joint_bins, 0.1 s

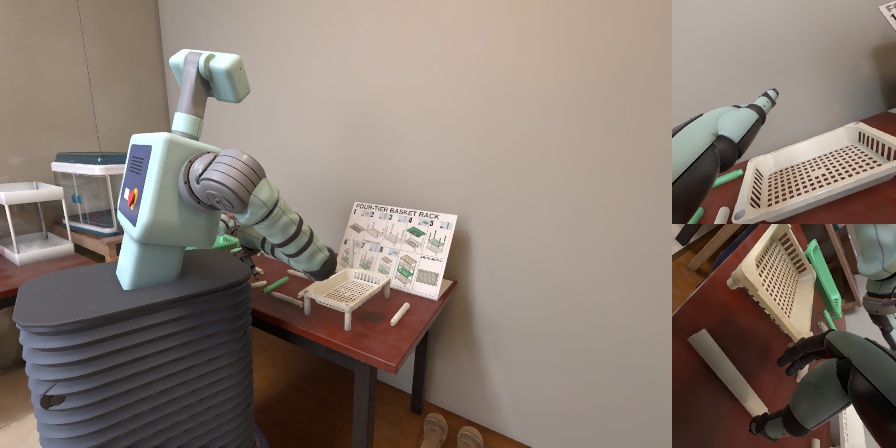R joints 61 14 -78 110 44 -78 35, 321 143 666, 26 -1 -97, 4 100 0, 55, tips 12 6 104, 20 73 105, 5 73 105. L joints -7 44 -1 122 5 -31 85, 481 339 715, 57 -32 -75, -81 -39 -44, 24, tips 47 -87 62, 22 -118 84, 3 -129 86. Torso joints 131. Base. Camera -145 -852 1109, 63 74 -24, 76 -64 2

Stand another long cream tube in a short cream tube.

126 129 126 126 125 131 127 149 128 133 128 128 124 128 128 124 128 128 128 128 128 128 128 128 74 128 128 128 128 128 128 128 128 128 128 128 128 128
